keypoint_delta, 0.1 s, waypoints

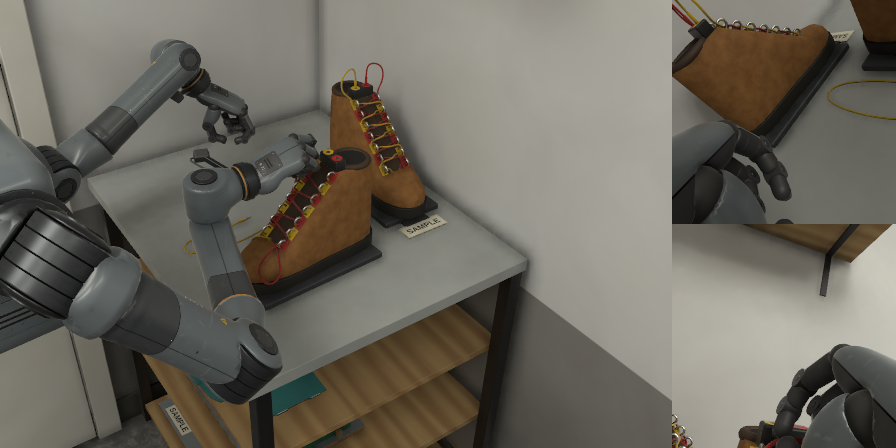R -45 732 1222, 52 54 66, 69 -72 5, 0, tips 16 37 108, 24 50 110, 6 45 64, -14 42 56. L -222 843 1481, 0 100 -1, -99 -1 -17, 5, tips 18 -31 107, 25 -62 109, 6 -44 74, -13 -40 67. Base. Camera 951, 0 58 81, 100 0 0

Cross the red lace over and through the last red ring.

R514503496496504500502498500t502507497i499493496m500500500r500500500 L500500500504501501495501499t500501500i500501500m500500499r500500500 B500500500
